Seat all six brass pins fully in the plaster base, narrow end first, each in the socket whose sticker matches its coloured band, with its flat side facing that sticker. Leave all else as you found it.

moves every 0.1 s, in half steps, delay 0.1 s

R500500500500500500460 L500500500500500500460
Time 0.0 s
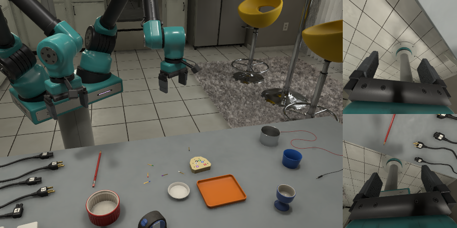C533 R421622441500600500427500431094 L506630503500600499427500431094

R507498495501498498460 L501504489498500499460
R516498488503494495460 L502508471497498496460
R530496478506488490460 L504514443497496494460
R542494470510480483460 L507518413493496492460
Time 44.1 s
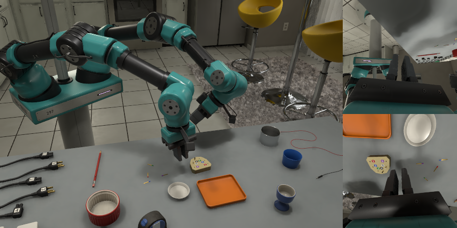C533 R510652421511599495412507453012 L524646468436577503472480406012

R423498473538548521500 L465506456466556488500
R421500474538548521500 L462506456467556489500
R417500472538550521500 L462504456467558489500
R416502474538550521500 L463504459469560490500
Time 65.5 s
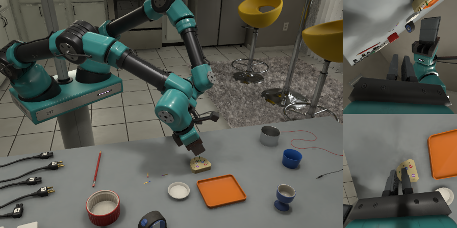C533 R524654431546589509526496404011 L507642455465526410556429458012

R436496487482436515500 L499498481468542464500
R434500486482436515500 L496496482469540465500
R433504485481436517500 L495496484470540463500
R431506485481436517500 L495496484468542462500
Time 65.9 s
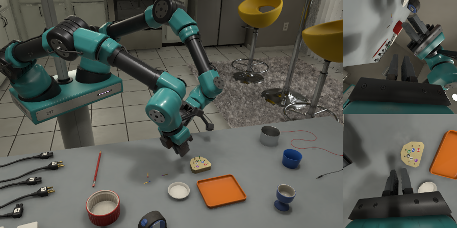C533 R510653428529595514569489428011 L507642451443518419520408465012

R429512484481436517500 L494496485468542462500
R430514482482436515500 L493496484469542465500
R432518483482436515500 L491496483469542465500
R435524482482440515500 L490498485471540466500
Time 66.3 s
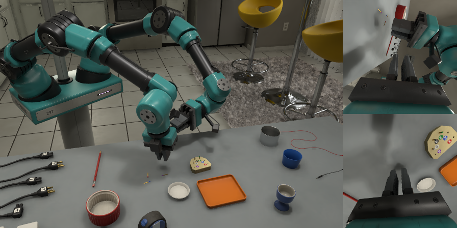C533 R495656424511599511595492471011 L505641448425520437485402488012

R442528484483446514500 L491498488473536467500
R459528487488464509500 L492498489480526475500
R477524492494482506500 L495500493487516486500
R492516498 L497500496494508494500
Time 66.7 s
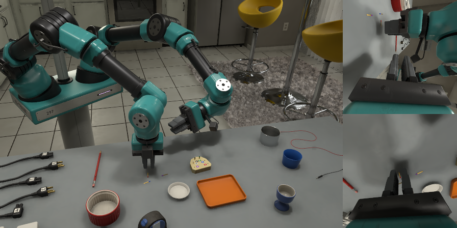C533 R484662421500600502600499505011 L504640445417527452464408511012

hold
hold
hold
R499510502498500499500
R499518502
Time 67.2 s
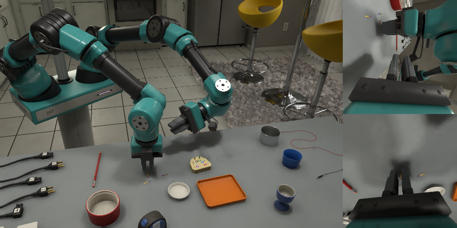C533 R483663421500600502600500506011 L503640445416527453463408514012

R500518500
R500512500
R500510500
R500508500
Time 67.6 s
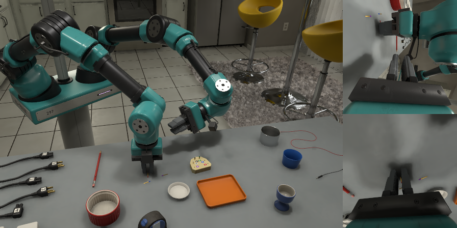C533 R483666421500600502600500506011 L503640445416527453463408514012

R498508499
R498508499
R500506500
R500506500500500500488
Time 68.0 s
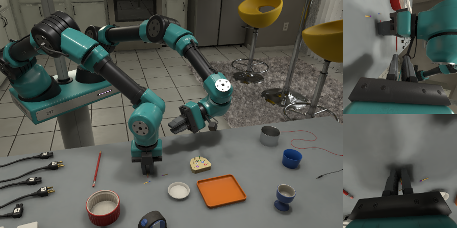C533 R483668421500600501600500506012 L503640445416527453463408514012

hold
hold
hold
hold
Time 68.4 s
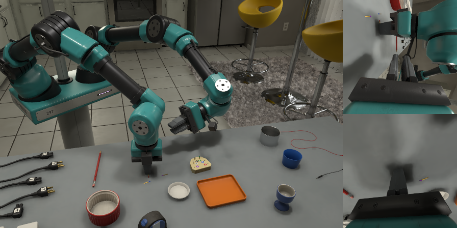C533 R483667421500600501600500506000 L503640445416527453463408514012

hold
hold
hold
R500500500500500500500
hold
hold
hold
R500500500
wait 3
R500500500500500500512
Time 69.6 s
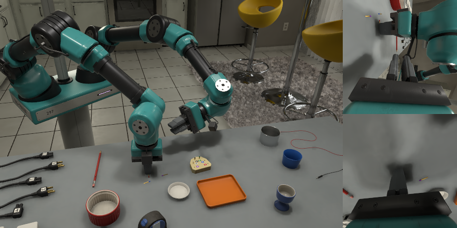C533 R483667421500600501600499507000 L503640445416527453463408514012

hold
hold
hold
hold
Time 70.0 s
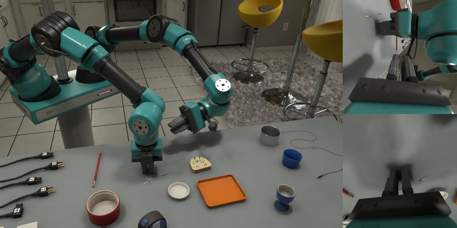C533 R483667421500600501600499507012 L503640445416527453463408514012

R500496500
R499492502502500501500
R499488502
R500488500
hold
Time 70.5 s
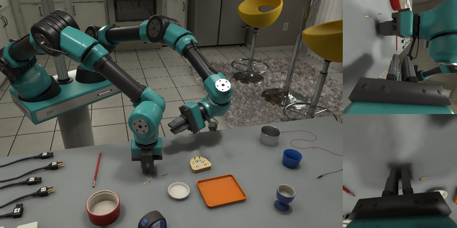C533 R483666421500600502600500506012 L503640445416527453463408514012

R500498500
hold
hold
R501506498502494501500
R503512499504490500500
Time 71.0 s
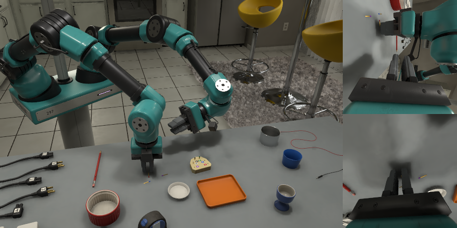C533 R483665421500600502600500507012 L503640445416527453463408514012

R503514499
R500510500500498500500
R500508500
R500506500
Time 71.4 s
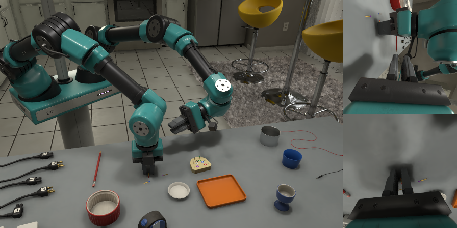C533 R483667421500600503599500511012 L503640445416527453463408514012

hold
hold
R500504500500500500488
hold
hold
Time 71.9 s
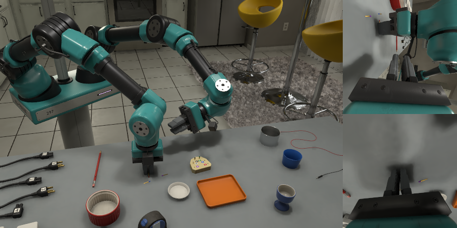C533 R483667421500600503599500511007 L503640445416527453463408514012

hold
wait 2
R500496500
R500486500
R499476502496496503500
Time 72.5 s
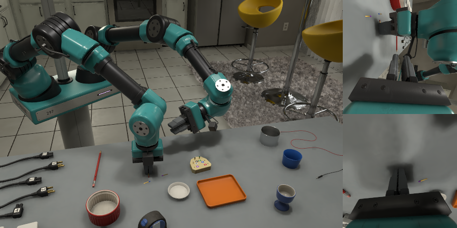C533 R483667421500600503599500511001 L503640445416527453463408514012

R495474504490490506500
R491476504475478511500
R488478505463468516500 L500500500502500501500
R487480507458462518500 L497502494510496503500
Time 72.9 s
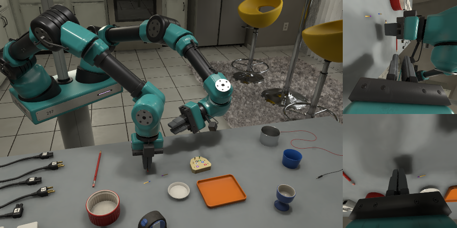C533 R482662422495600493598506520001 L503640445416527453463408514012

R486482504457460520500 L492502489520492504500
R487484502456460521500 L489504483535486508500
R487484502454462520500 L488506480546480512500
R486484501455462519500 L487508479552476513500
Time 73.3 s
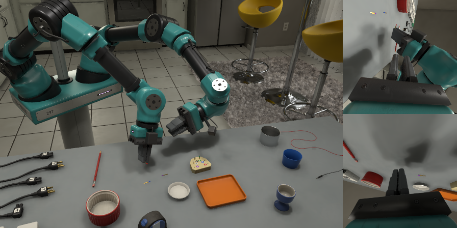C533 R479658423487589455583534543001 L502641442418532453467406492012

R487484502455460519500 L487506479554476514500
R488484500454460520500 L486506481554476514500
R488482500454460520500 L485508485554476514500
R487482499454460520500 L485506485554478514500
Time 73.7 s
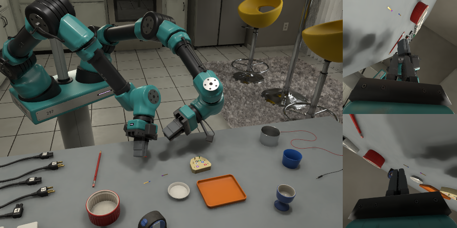C533 R476654424493566426562561549001 L499643438423543453483415450012

R487480499454460520500 L486506488554478514500
R487480499454460520500 L484506487554476514500
R487478499454460520500 L484504487552476513500
R489478499457462520500 L482504488552478513500
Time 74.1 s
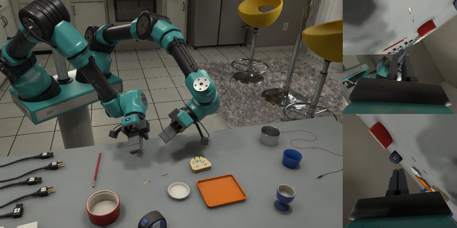C533 R473649424511538408536584540001 L495644435425553460502442419012

R490478501460464519500 L479504488554478514500
R493484501469474515500 L480504491554476514500
R494488499479484509500 L478504490554476514500
R497494498489492503500 L474502490550478514500
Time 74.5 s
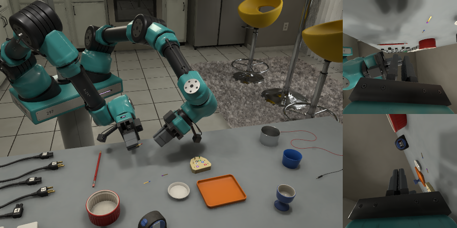C533 R472645425530516406518596523001 L491645432425559470523480405012

L474504490546480512500
L475504491532486509500
R499500497 L477504492516494504500
L487500495506498501500
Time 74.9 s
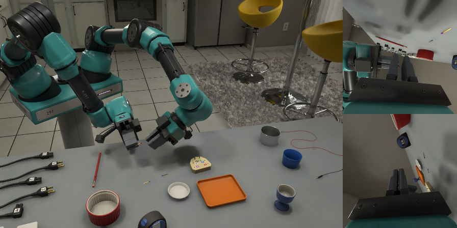C533 R471645425532514406517597520001 L485645430424561478535510407012

hold
hold
L498496495502498501500
L494494490502496501500
L489498491
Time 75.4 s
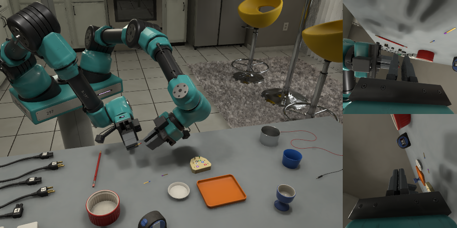C533 R471645425532514406517597520001 L484645430424561479536512407012

L487502495
L487502495
L489502496
hold
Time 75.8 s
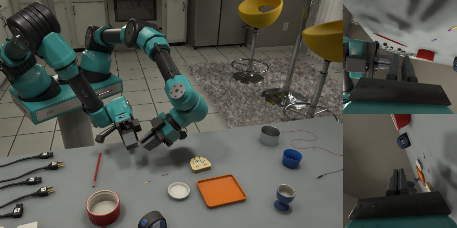C533 R471645425532514406517597520001 L482645428424561478537513408012

hold
L500500500502500501488
hold
hold
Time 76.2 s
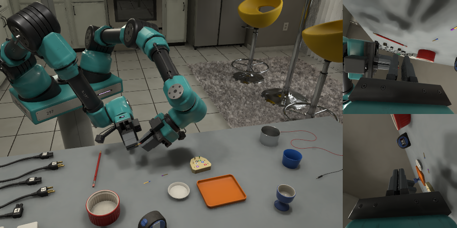C533 R471645425532514406517597520001 L481645428424561478537513408012

hold
hold
hold
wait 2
R500500500500500500510
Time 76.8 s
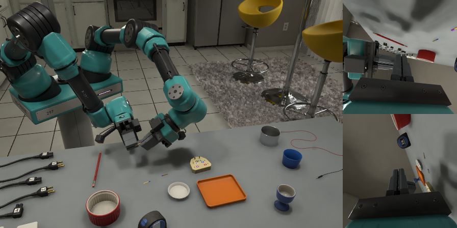C533 R471645425532514406517597520001 L481645428424561478537513408001

R500500500500500500508
hold
hold
L504498500
